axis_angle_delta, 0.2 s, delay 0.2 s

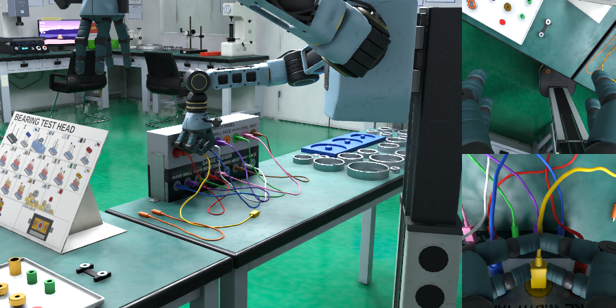R 494 -330 129, 0 1 -100, 48 88 1, 0, tips 19 -4 107, 19 6 108, -19 13 107, -19 -13 107. L 518 230 443, 0 0 -100, 0 -100 0, 112, tips 19 66 131, 19 -66 131, -19 -66 131, -19 66 131. Base. Camera 69 1250 538, 20 -95 -24, -98 -20 0

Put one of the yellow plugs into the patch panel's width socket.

right position: 0.3 -0.2 -0.1; rotation: 0.73 0.45 -0.51 0.2; thumb: 0.0 1.4 -1.3; index: 0.0 -2.0 -2.3; middle: 0.0 -2.2 -2.1; ring: 0.0 2.1 -2.1
left position: 0.4 -0.2 -0.2; rotation: 0.66 0.74 -0.11 0.2
base: 0.0 0.0 0.0
